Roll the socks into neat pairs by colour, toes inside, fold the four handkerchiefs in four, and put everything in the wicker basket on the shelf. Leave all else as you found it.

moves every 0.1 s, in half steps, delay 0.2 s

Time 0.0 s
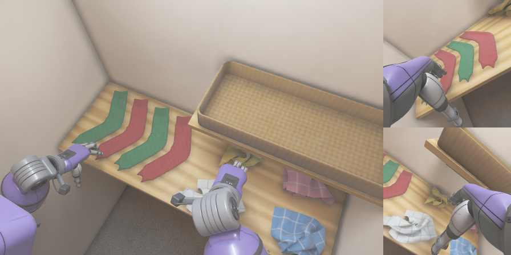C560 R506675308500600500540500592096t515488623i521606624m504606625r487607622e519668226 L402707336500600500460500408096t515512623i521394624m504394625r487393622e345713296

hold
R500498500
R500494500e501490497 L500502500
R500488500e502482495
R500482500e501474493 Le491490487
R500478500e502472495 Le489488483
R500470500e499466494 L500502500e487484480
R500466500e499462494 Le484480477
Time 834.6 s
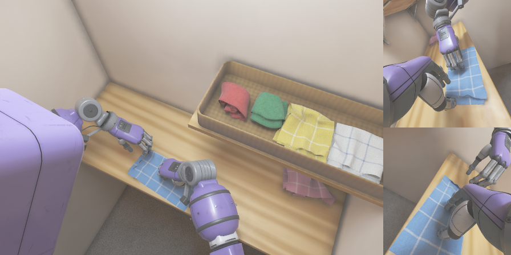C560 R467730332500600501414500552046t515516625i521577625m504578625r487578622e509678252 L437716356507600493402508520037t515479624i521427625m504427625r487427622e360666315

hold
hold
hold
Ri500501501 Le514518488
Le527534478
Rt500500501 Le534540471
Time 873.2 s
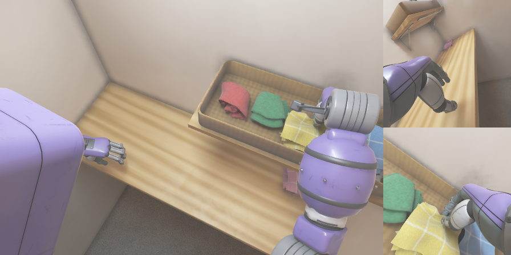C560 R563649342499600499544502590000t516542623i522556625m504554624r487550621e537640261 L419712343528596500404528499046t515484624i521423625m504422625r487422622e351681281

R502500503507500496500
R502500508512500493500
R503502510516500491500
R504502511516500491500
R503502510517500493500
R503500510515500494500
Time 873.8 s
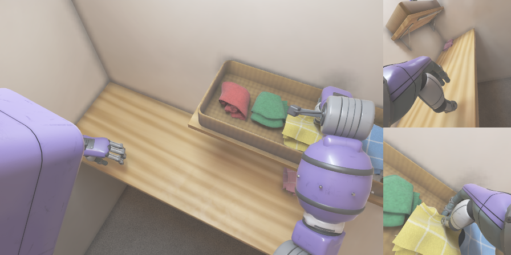C560 R564649345505600508544490589000t516542623i522556625m504554624r487550621e537644258 L419712343528596500404528499046t515484624i521423625m504422625r487422622e351681281

R503502505510500497500
R501500502505500497500
hold
hold
hold
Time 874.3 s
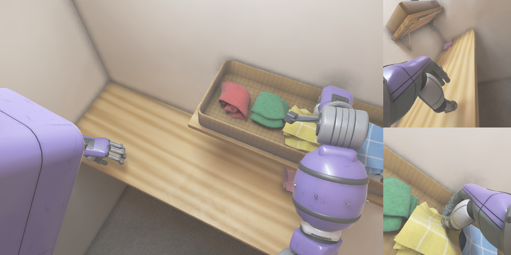C560 R565649346508598516543482588000t516542623i522556625m504554624r487550621e537647256 L419712343528596500404528499046t515484624i521423625m504422625r487422622e351681281

R499498503505500497500
R501496506510500494500
R503494505515500494500
R503494505517500493500
R503494505517500493500
R503494505516500491500
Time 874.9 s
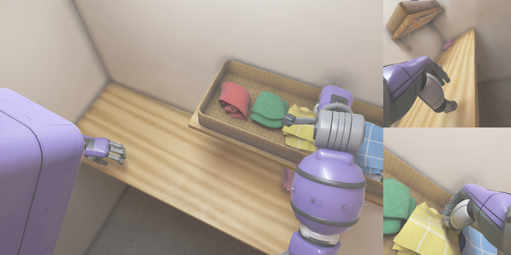C560 R565648347512597523542474587000t516542623i522556625m504554624r487550621e537650253 L419712343528596500404528499046t515484624i521423625m504422625r487422622e351681281

R503494505516500491500
R503496505514500492500
R502496503510500497500
hold
hold
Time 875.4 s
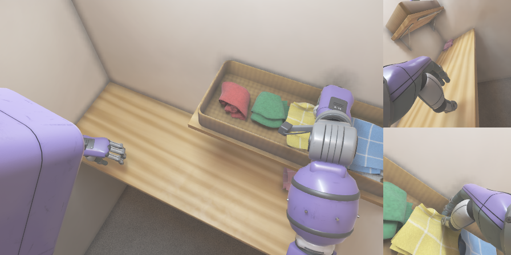C560 R566647349518592535540461583000t516542623i522556625m504554624r487550621e536653250 L419712343528596500404528499046t515484624i521423625m504422625r487422622e351681281

hold
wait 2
R492478486497500502500
R484454472492500502500
R482438464492500502500
R480444465491500505500
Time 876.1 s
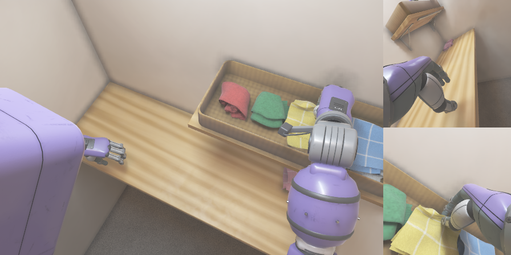C560 R565644347517592535540461583000t516542623i522556625m504554624r487550621e537653250 L419712343527596500404527499046t515484624i521423625m504422625r487422622e351681281

R482442464495498503500
R478436462500496500500
R477438460502496499500
R477438460502496499500
R477436460502494499500
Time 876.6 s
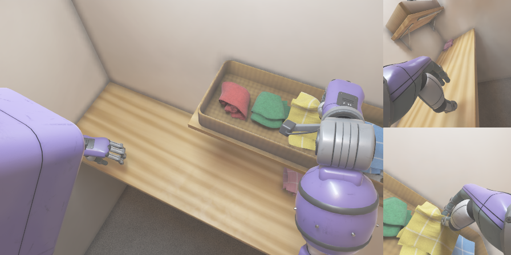C560 R560629338516593532539464585000t516542623i522556625m504554624r487550621e540646250 L419712343528596500404528499046t515484624i521423625m504422625r487422622e351681281

R476438461504494500500 Lm500501500
R469452458506490499500 L506500499491494496500
R464470456508486498500 L512498498482486489500t500499500i500501500r500501500
R461480455508484498500 L516498496478482485500
R460480454508484498500 L518498495476482486500
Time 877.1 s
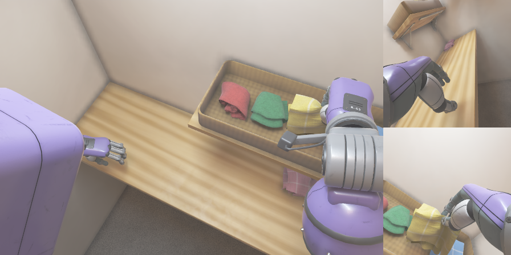C560 R552614326515591538532459586000t516542623i522556625m504554624r487550621e544642246 L420712343531595496405530493046t515484624i521423625m504423625r487422622e352682281

R458480455508484498500 L518500495476482486500m500501500
R458484455508482498500 L516500496476482486500r500501500
R455504461506478499500 L513500495478482485500t500495500i500503500m500502500
R449526467504476500500 L515498494478482485500t500498500i500501500r500502500
R445540471503474501500 L518500495476480486500t500496500i500503500m500502500
